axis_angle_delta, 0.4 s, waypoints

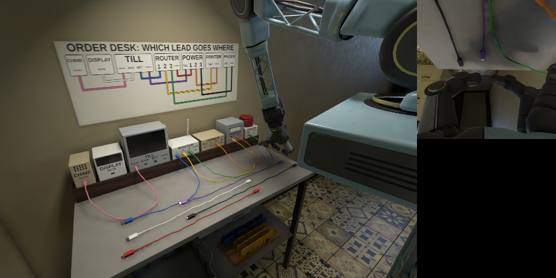R 492 -401 875, -3 -48 -88, 98 -16 6, 17, tips 0 -22 158, 30 125 157, 0 19 160, -30 125 157. Base. Camera 67 530 1366, 68 -62 -40, -68 -73 -2

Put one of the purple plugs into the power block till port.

position: -0.5 0.9 -6.8; rotation: -0.98 -0.03 0.21 0.6; gripper: 1.7; thumb: 0.0 0.0 0.0; index: 0.0 0.1 -0.1; middle: 0.0 0.0 0.0; ring: 0.0 0.0 0.0
base: 0.0 0.0 0.0
